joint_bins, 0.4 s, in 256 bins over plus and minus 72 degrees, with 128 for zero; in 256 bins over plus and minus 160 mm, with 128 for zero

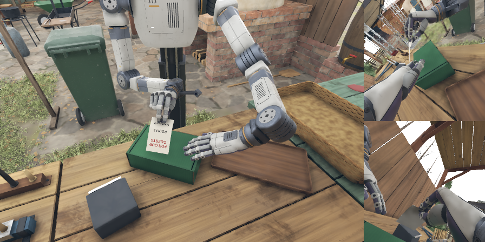R joints 11 0 -53 97 -88 -64 83, 553 17 192, 89 -17 -42, 40 -12 91, 0, tips 15 40 124, 24 50 126, 6 51 125, -10 43 56, -22 42 51. L joints 60 21 -40 39 86 -94 -95, 638 198 105, -2 -10 -99, 21 97 -10, 29, tips 56 -104 74, 27 -143 97, 4 -153 102, -18 -145 97, -40 -123 86. Torso joints 752. Base. Camera 1032 104 605, -75 -4 -66, -3 100 -2

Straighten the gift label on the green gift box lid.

132 123 119 117 125 109 132 0 128 128 128 128 128 128 128 128 128 128 128 128 128 128 128 128 128 128 129 128 128 128 76 128 128 128 128 128 128 128 128 128 128 128 128 128 128 128 128 128 128 128
